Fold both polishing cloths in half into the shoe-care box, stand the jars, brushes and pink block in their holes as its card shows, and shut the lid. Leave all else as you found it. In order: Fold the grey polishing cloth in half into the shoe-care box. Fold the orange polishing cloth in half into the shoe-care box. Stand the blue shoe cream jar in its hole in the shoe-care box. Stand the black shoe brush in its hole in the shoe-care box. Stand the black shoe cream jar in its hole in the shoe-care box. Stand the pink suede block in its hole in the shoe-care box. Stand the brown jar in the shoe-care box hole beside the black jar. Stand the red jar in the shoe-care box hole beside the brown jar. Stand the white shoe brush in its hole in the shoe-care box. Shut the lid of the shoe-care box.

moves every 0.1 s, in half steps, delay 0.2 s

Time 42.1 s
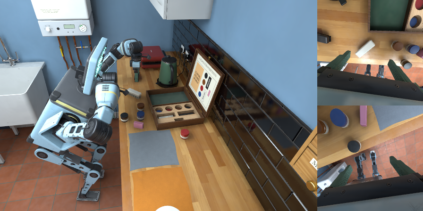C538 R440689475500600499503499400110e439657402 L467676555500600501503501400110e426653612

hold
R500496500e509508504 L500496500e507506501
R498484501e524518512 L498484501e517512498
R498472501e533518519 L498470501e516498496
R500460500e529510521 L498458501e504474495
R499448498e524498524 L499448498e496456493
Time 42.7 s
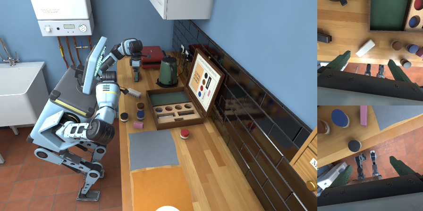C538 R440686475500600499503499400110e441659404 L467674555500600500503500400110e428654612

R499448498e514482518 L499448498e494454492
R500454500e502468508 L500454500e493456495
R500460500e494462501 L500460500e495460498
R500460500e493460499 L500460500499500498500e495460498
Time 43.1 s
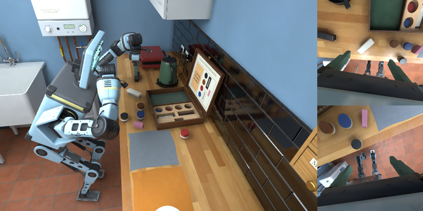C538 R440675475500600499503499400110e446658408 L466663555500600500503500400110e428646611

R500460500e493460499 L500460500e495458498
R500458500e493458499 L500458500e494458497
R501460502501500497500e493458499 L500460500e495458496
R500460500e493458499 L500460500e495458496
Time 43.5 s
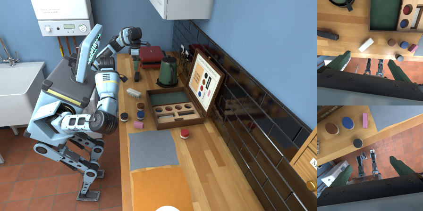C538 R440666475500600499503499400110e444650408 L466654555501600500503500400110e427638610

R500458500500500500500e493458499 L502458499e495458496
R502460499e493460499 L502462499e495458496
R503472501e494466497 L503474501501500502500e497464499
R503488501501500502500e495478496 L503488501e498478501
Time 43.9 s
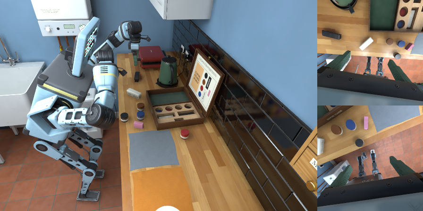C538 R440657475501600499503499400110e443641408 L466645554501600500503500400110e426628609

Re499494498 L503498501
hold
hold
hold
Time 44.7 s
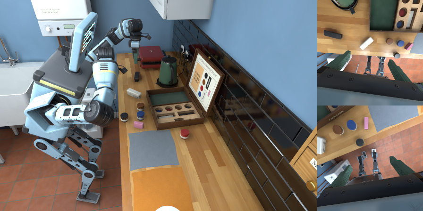C538 R440655475500600500503500400110e442636407 L467643555500600500503500400110e425623609

B515487454
B519483442
B521481434
B522480430
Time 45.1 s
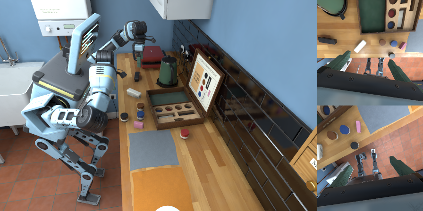C538 R441655462500600500492500400110e438636397 L476643539500600500492500400110e437623600

B522480430
B520482435
B517485444
B514488456
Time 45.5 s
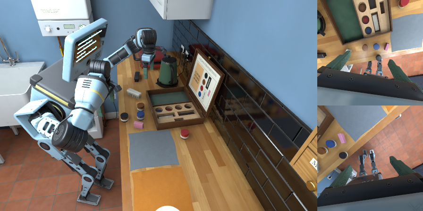C538 R441655436500600500472500404110e424636374 L491643504500600501472501404110e465623572

B509492471
B504497487
hold
R498498505498500501500
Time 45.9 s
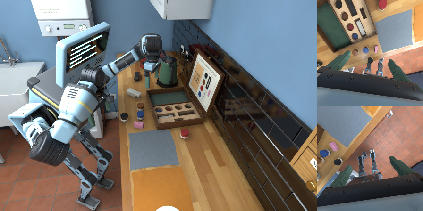C538 R437655421500600500461500408110e411636360 L495643482500600501461501408110e479623551

hold
hold
hold
hold
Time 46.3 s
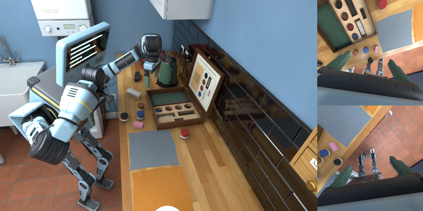C538 R437655422499600499461499408110e411636360 L495643484500600500461500408110e480623551

hold
R510514502500496500495e497498499 L509516486500496500495
R522530502499490498487e494496497 L520536469499490498486
R531542504499484498500e494496497 L531558452499484498500
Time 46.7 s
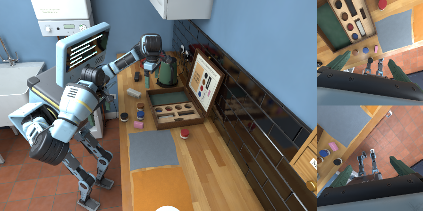C538 R437655422499600500461499408110e411636360 L495643483500600500461500408109e480623550

R537548506501482497491e496494500 L538568444501480497491
R542556507501480497500e495494498 L540576439501480497500
R545560508500478496490e505504502 L541576436498480496491
R547564507500478496500e520526503 L542576438498478496500
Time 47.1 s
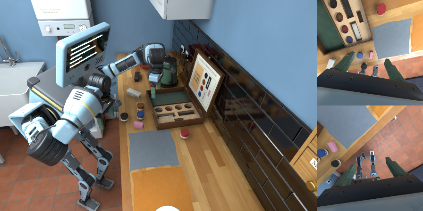C538 R444665423500600500472500404088e410635360 L502656473502600501473501404087e483627544

R547564507500478496490e524536503 L543576439498478496491
R547564507500478496500e527536509 L544578437498478496500
R547562507500478496491 L542576438498478496491
R547562507501478497500 L541574436498480496500
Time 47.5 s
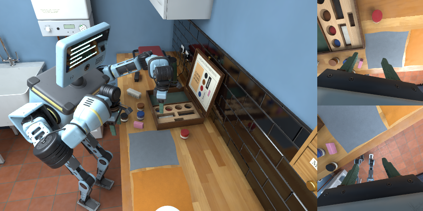C538 R454678424503600500489500401068e413639361 L511672459504600500489501401069e486633533

R547562507501478497492 L542576438499480498491
R544558506500480496500 L542576438501478497500
R538552507500482496495 L541572440500480496495
R530542505501484497500 L532558449498484496500
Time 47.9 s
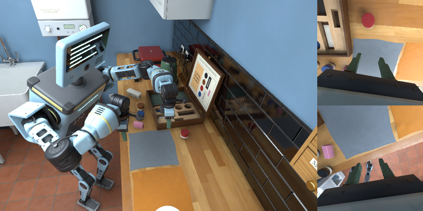C538 R464692426505600501505500400051e419648363 L520689446505600501504501400051e487641518

R525532505501488497500 L523542466498488496500
R515518503499494498500 L513522482499492498500
R504508503 L505510493
hold
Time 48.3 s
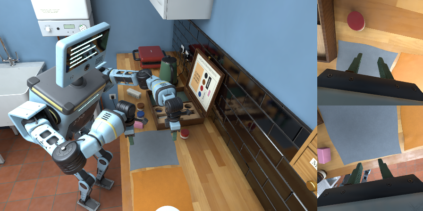C538 R470700427506600501516500401046e422654365 L526700436507600501515500401046e485649504

hold
hold
hold
R499520503 L499520503500502500500
R497544504 L497544506
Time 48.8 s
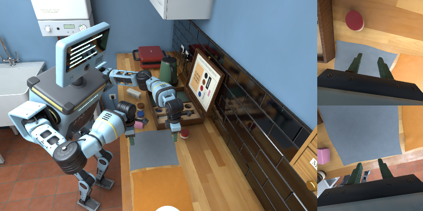C538 R471701427507600501516500401046e423654365 L526701436507600501516500401046e484650502

R497566506502502499500e500528496 L496566509500502500500
R497572506 L497572511500502500500
R498562505 L497564508500502500500
R499548503 L499548503
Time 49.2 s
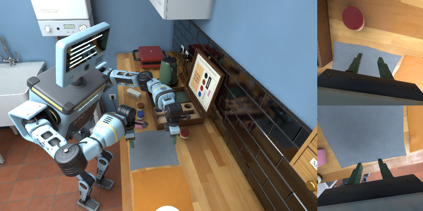C538 R470709428507600501515500401046e423658364 L526709437507600501515500401046e486654505

R498534501 L498534501
R500524500 L500524500
R500512500 L500514500
L500514500500502500500
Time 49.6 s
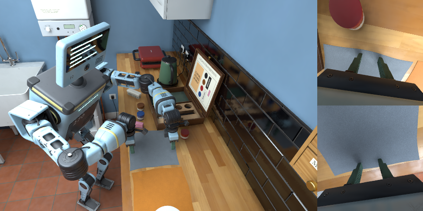C538 R470720429507600502515500401046e423664364 L525720438507600501514500401046e487659507

hold
hold
R500510500501500502492 L500514500500500500492
hold
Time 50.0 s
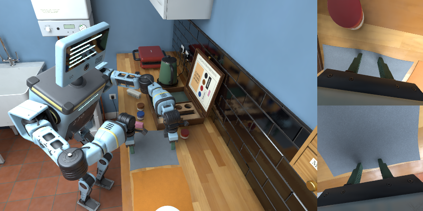C538 R470720429508600501515500401046e424664364 L525720438507600501513500401046e487659507

R500510500501500502492 L502514499498500501492
hold
R500510500501500502492 L502514499500500500492
hold
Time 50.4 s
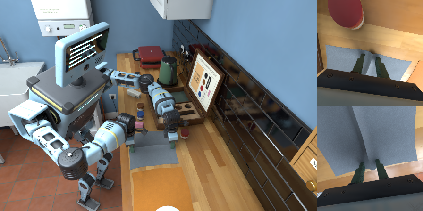C538 R470720429507600501515500401032e424664365 L525720438507600501513500401031e487659507

R502510499502500499492 L502514499500500500492
hold
R500510500501500502493 L502514499500500500493
hold
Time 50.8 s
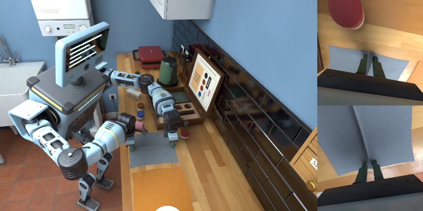C538 R470720429508600501515500401016e424664364 L525720438507600501514500401016e487659507

R502510499501500502497 L502514499500500500497
hold
R500510500500500500497 L503514501500500500497
hold
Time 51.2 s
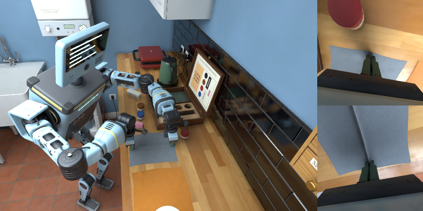C538 R470720429507600501515500401003e424664364 L525720438507600501514500401003e487659507

hold
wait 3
R500492500 L501496502
R502470499503500501500 L501474502
R502440499507500496500 L502442499501500497500
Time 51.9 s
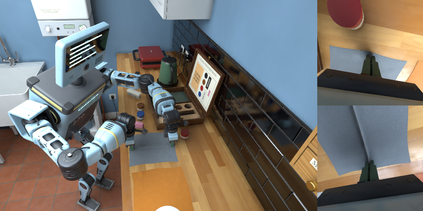C538 R470720429508600501515500401002e424664364 L525720438507600500514499401002e487660507

R501422502513500491500 L500420500502500495500
R505416509516498487500 L503414505501500493500
R511418517516498487500 L509418513501502493500
R520422539516504487500e506468512 L522424525502508495500
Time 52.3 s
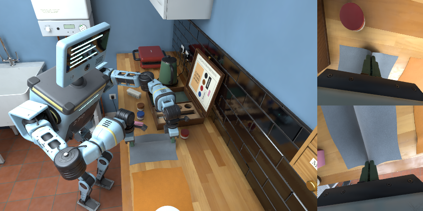C538 R470709429511599506515505401002e421660362 L526709438509600501514500401002e487654507

R528430562516512487500e522464529 L531432534502514495500e497460520
R536444583516518487500 L537446541501518493500
R542454593516518487500 L543454548500522491500
R546462598515518485500 L545464551501524493500
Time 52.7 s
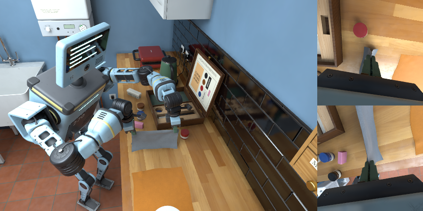C538 R474693437521596517513514402002e422653364 L530693443514599501508500400002e486645511

R547466595513518486500 L546466553501522493500
R546468593509520491500 L543468552502520495500
R543468588503520496500 L541468549501520497500
R535476572500516500500 L532476540500518500500
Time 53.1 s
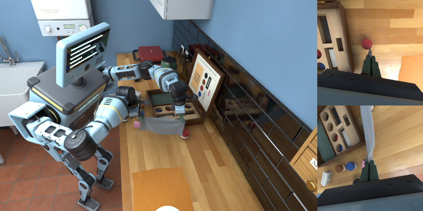C538 R484684457532592523501524403002e431649378 L539684454520598499492501400002e487641519

R526484550500512500500 L522484529500512500500
R515492524 L512492514
R505498506 L504498503500502500500
hold
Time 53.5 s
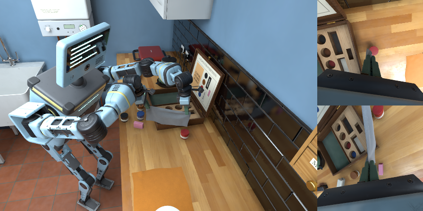C538 R491678473536591520490525404002e437644395 L546679462520598497480501402002e488640524

L502500499
hold
hold
hold
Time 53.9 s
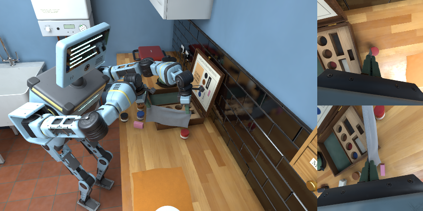C538 R492678473537591520489525404002e438644396 L546678463520598496479501402002e488640524

hold
hold
B500501503
B501505514
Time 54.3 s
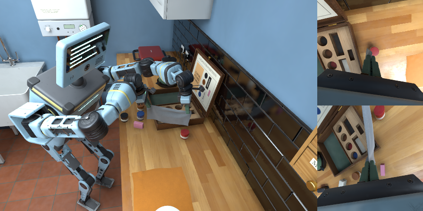C538 R492678473537591520489525404002e438644396 L547678463520598496479501402002e488640524

B501510530
L503502505 B502516546
B502521558
B502523566
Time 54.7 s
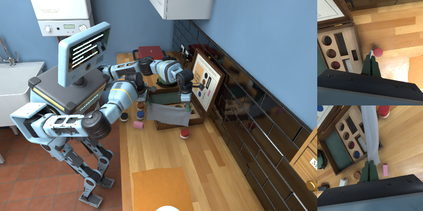C538 R493678480536591521494525403002e442644401 L548678471520598498483501401002e487640530

B502524570
B503524569
B503522563
B502518553
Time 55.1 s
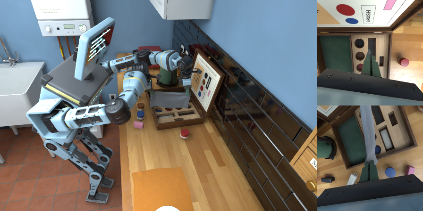C538 R496678512531591527512525404002e461644425 L552678515520598501502501400002e480640560

B501514540
L497498495 B501509525
R498498496
hold
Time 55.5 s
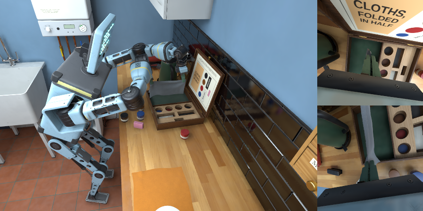C538 R494678540526591532527525407002e473644448 L548678552520598504518500402002e470640585

hold
hold
hold
hold
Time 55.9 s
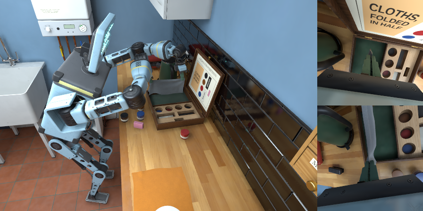C538 R493678542526591533528525407002e474643450 L547678554520598505519501402002e469640587

hold
hold
hold
hold
